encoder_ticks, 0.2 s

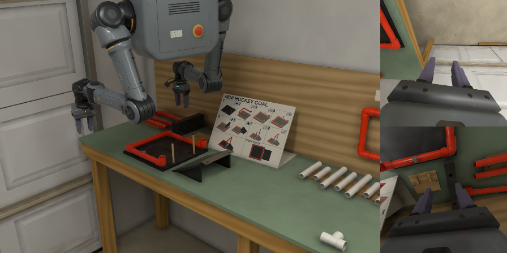R joints 7 0 12 88 -11 -95 80, 466 -316 190, 0 0 -100, 99 16 0, 56. L joints -23 -9 9 124 11 -85 -24, 336 290 234, 25 0 -97, 0 100 0, 41. Torso joints 769. Base. Camera -1354 817 873, 78 -51 -36, -56 -83 -4
2124,2052,2187,3053,1924,965,2955,56,1781,1947,2153,3456,2176,1083,1776,41,769,0,0,2048

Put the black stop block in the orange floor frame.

2133,2057,2192,3030,1923,978,2950,56,1781,1947,2153,3456,2176,1083,1776,41,768,0,0,2048
